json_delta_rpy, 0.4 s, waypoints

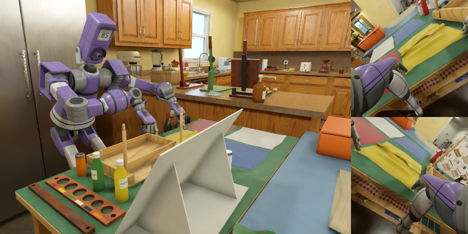R 523 53 15, -7 0 -100, 100 0 -7, 72, tips 15 -12 123, 15 105 124, 7 44 74, -10 40 66. L 530 282 15, -7 0 -100, -100 0 7, 73, tips 15 12 123, 15 -107 123, 6 -44 75, -10 -40 66. Base. Camera 1345 -767 424, -60 76 -26, 78 62 1

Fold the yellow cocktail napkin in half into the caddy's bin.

{"right": {"position": {"x": 0.0, "y": 13.9, "z": -2.9}, "rotation": {"roll": 0.0, "pitch": 0.3, "yaw": 0.0}, "thumb": {"thumb_x": -0.4, "thumb_y": -0.9, "thumb_z": 0.0}, "index": {"index_x": 0.5, "index_y": 0.5, "index_z": 0.0}, "middle": {"middle_x": 0.0, "middle_y": 0.0, "middle_z": -0.8}, "ring": {"ring_x": 0.0, "ring_y": -0.1, "ring_z": 0.0}}, "left": {"position": {"x": -0.3, "y": -14.1, "z": -2.4}, "rotation": {"roll": 0.0, "pitch": 0.2, "yaw": -0.1}, "grip": 0.74, "thumb": {"thumb_x": -0.1, "thumb_y": 0.1, "thumb_z": 0.7}, "index": {"index_x": 1.2, "index_y": 2.9, "index_z": 0.8}, "middle": {"middle_x": 0.0, "middle_y": 0.0, "middle_z": -0.1}, "ring": {"ring_x": 0.0, "ring_y": 0.0, "ring_z": -0.1}}, "base": {"forward": -0.1, "left": 0.0, "turn_left": 0.0}}
